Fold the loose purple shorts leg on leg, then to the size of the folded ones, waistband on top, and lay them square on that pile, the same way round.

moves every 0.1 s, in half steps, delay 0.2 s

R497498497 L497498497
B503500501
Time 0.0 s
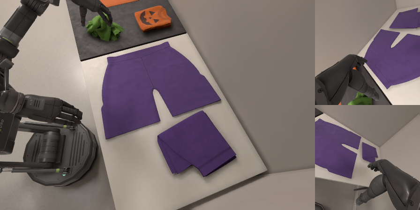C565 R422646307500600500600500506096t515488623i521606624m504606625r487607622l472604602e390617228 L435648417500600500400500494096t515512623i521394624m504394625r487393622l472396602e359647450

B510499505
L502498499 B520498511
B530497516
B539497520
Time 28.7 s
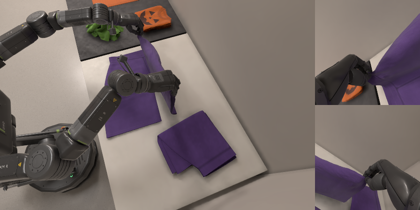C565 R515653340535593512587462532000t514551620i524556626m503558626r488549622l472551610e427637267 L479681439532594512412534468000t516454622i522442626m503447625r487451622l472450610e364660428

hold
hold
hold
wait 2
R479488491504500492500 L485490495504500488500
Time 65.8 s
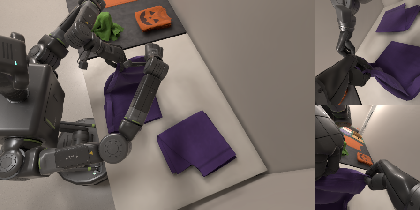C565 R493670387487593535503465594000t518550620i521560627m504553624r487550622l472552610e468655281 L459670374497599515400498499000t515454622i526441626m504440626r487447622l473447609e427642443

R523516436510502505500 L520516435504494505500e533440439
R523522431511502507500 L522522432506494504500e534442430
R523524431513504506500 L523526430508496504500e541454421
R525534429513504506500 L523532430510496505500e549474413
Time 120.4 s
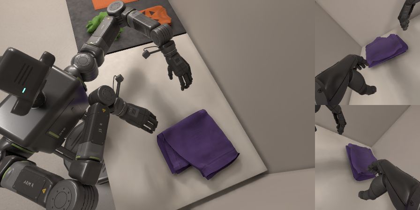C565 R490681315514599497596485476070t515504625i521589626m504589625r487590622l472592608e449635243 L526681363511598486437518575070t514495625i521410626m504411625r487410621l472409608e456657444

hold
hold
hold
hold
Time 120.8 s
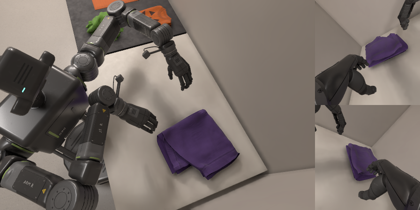C565 R490681315514599497596486476070t515504625i521589626m504589625r487590622l472592608e448635243 L527681363511598487437517576070t514495625i521410626m504411625r487410621l472409608e456657444

hold
hold
hold
hold
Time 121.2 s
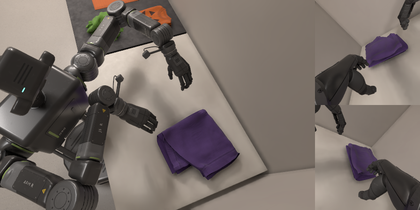C565 R490681315514599497596486476070t515504625i521589626m504589625r487590622l472592608e448635243 L527681363511598487437517576070t514495625i521410626m504411625r487410621l472409608e456657444

hold
hold
hold
hold
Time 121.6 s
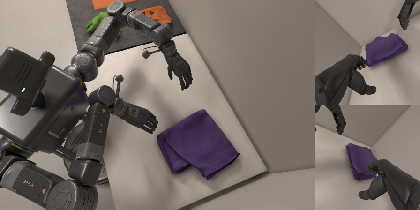C565 R490681315514599497596486476070t515504625i521589626m504589625r487590622l472592608e448635243 L527681363511598487437517576070t514495625i521410626m504411625r487410621l472409608e456657444

done
